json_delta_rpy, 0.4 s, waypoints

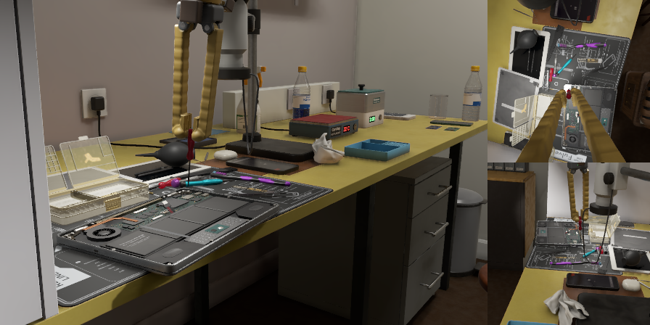R 859 -163 136, 12 -1 -99, -97 -20 -11, 12. Camera 305 569 274, 51 -84 -22, -86 -52 0

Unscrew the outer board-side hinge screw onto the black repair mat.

{"arm": {"position": {"x": 0.3, "y": 0.1, "z": 0.5}, "rotation": {"roll": 4.3, "pitch": 1.3, "yaw": -41.0}, "grip": 0.00}}
